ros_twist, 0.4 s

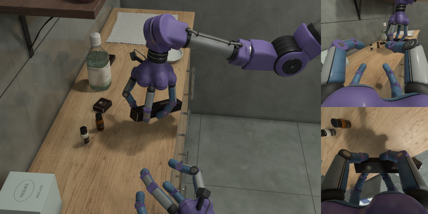R 719 -290 85, 18 11 -98, -96 26 -15, 53, tips 0 -37 178, 35 -1 178, -1 35 178, -35 1 178. L 733 34 130, 41 -91 5, -75 -31 58, 90, tips 0 55 179, 55 0 179, 0 -54 179, -54 0 179. Camera 815 658 873, -11 -77 -63, -99 15 0

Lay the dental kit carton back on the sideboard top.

right_twist: {linear: {x: -0.064, y: -0.102, z: -0.065}, angular: {x: -0.37, y: 0.31, z: 0.98}}
right_gripper: {position: 0.037}
right_thumb: {thumb_x: 0.000, thumb_y: 0.000, thumb_z: 0.000}
right_index: {index_x: 0.000, index_y: 0.000, index_z: 0.000}
right_middle: {middle_x: 0.000, middle_y: 0.000, middle_z: 0.000}
right_ring: {ring_x: 0.000, ring_y: 0.000, ring_z: 0.000}
left_twist: {linear: {x: 0.000, y: 0.000, z: 0.000}, angular: {x: 0.00, y: 0.00, z: 0.00}}
left_gripper: {position: 0.090}
left_thumb: {thumb_x: 0.000, thumb_y: 0.000, thumb_z: 0.000}
left_index: {index_x: 0.000, index_y: 0.000, index_z: 0.000}
left_middle: {middle_x: 0.000, middle_y: 0.000, middle_z: 0.000}
left_ring: {ring_x: 0.000, ring_y: 0.000, ring_z: 0.000}
